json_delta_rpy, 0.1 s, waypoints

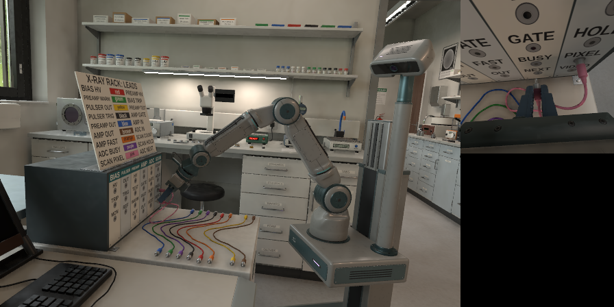R 703 -117 75, 59 -20 -79, -34 -94 -1, 12. Base. Camera 711 1079 439, -21 -97 -15, -98 21 6

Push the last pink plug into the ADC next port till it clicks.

{"arm": {"position": {"x": 8.9, "y": -6.3, "z": -19.9}, "rotation": {"roll": -0.5, "pitch": 0.3, "yaw": -0.5}, "grip": 0.00}}
